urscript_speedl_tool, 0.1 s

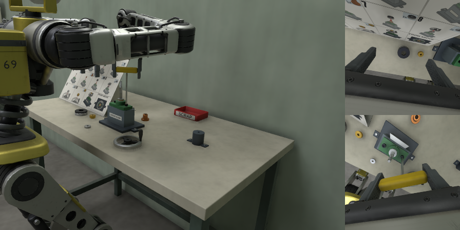R -168 169 1033, 0 100 0, 100 0 8, 83. L -372 202 1231, 0 100 0, 75 0 -66, 110. Base. Camera 388, 2 30 95, 100 -6 0

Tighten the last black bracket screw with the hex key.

speedl(in_tool([-0.001, -0.001, 0.003, 0.00, 0.03, 0.99]), a=5) # right
rq_move(85) # right
speedl(in_tool([0.000, 0.000, 0.000, 0.00, 0.00, 0.00]), a=5) # left
rq_move(0) # left
set_base([0.000, 0.000, 0.00])
